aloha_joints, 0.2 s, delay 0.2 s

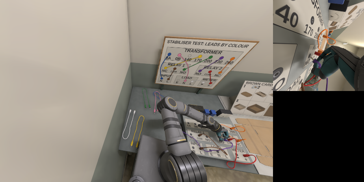R joints -25 87 -65 112 -156 -13 -170, 303 -370 72, -66 -49 -57, 60 -80 0, 2, tips 17 28 90, 16 47 92, 5 38 53. Torso joints 597. Base. Camera 14 179 765, 62 17 -77, 26 -97 0
[-0.435, 1.511, -1.142, 1.947, -2.715, -0.220, -2.962, 0.03, 0.017, 0.028, 0.090, 0.016, 0.047, 0.092, 0.005, 0.038, 0.053, 0.597, 0.000, 0.000, 0.000]

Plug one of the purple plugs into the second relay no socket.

[-0.427, 1.527, -1.134, 1.935, -2.710, -0.217, -2.953, 0.00, 0.018, 0.034, 0.087, 0.016, 0.042, 0.089, 0.005, 0.038, 0.053, 0.598, 0.000, 0.000, 0.000]
